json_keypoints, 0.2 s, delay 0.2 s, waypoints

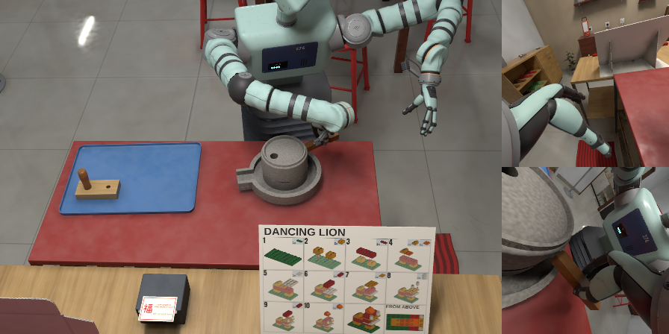R 476 40 105, -6 16 -98, -94 -34 0, 16, tips 12 26 104, 18 55 105, 3 55 105. L 527 306 174, 13 -50 -86, -97 -25 0, 81, tips 13 11 103, 18 -88 105, 3 -90 105. Base. Camera 1769 -293 1383, -69 6 -72, 14 99 -6
{"right": {"points": [482.7, 20.8, 223.0, 492.3, 46.4, 104.8, 458.7, 34.1, 104.8], "thumb": [12.1, 26.5, 104.2], "index": [17.6, 54.6, 104.8], "middle": [3.1, 55.2, 104.9]}, "left": {"points": [511.9, 365.3, 277.0, 478.7, 293.0, 174.0, 576.1, 318.2, 174.1], "thumb": [12.7, 10.7, 102.8], "index": [17.6, -88.3, 104.5], "middle": [3.4, -89.5, 105.2]}, "base": [0.0, 0.0, 0.000]}

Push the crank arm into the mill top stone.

{"right": {"points": [484.5, 16.0, 224.5, 487.0, 39.2, 106.3, 467.5, 32.1, 106.3], "thumb": [13.5, 36.3, 101.5], "index": [17.2, 48.9, 103.2], "middle": [3.2, 51.8, 103.8]}, "left": {"points": [512.2, 365.2, 277.2, 478.6, 293.2, 174.1, 576.1, 318.2, 174.1], "thumb": [13.0, 10.3, 103.3], "index": [17.9, -88.5, 104.7], "middle": [3.4, -89.5, 105.3]}, "base": [0.0, 0.4, 0.001]}
